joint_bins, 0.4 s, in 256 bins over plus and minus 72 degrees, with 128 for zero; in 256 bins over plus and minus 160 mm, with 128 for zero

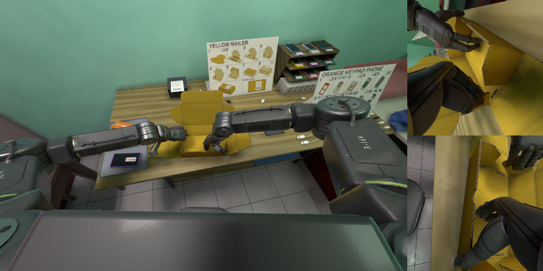R joints 78 28 -108 106 67 -60 23, 405 -49 36, -20 -38 -90, 43 80 -43, 81, tips 13 -6 104, 18 89 104, 3 90 105, -10 90 103, -23 87 86. L joints 56 54 -89 114 43 -30 -22, 472 117 46, 51 5 -86, -7 100 1, 0, tips 13 -33 104, 18 -42 106, 4 -44 104, -10 -45 102, -24 -42 92. Torso joints 751. Base. Head 1 57. Camera 121 2 608, 54 1 -84, 1 -100 0

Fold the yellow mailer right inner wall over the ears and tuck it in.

128 128 128 128 128 128 128 255 128 128 128 128 128 128 128 128 128 128 128 128 128 128 128 94 125 148 131 67 127 143 0 128 128 128 128 128 128 128 128 128 128 128 128 128 128 128 128 128 128 128 128 128
